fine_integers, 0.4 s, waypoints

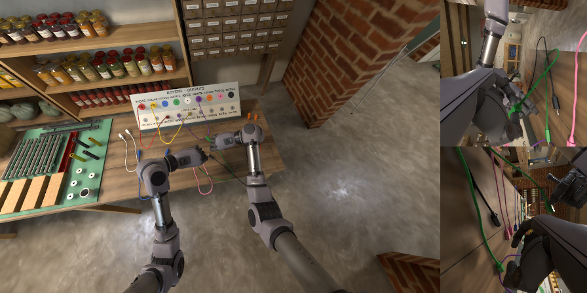R 593 26 866, 54 52 -67, -59 80 14, 13, tips 15 27 109, 23 66 110, 5 44 74, -11 40 66, -27 37 60. L 495 90 945, 73 -22 -64, 13 97 -19, 4, tips 16 -31 109, 22 -55 110, 5 -45 63, -12 -43 56, -28 -41 50. Base. Head 0 63. Camera 223 0 1538, 45 0 -89, 0 -100 0
59299,2624,86565,-6634,22571,4851,1284,1540,2701,10866,2261,6589,10962,500,4381,7424,-1129,3992,6610,-2696,3726,5993,49463,9009,94535,460,22865,-2881,391,1559,-3100,10855,2156,-5482,10965,500,-4500,6259,-1183,-4342,5572,-2791,-4088,5021,0,0,0,-14,10985

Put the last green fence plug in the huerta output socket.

63151,6295,83643,-6562,22593,4660,1284,1587,2623,10937,2246,6661,10997,500,4382,7433,-1155,4053,6561,-2701,3725,6002,49520,8994,94567,465,22863,-2897,0,1770,-4097,10355,2156,-4677,10546,500,-4498,6268,-1170,-4310,5500,-2759,-4050,5061,0,-2,-1,-11,10986
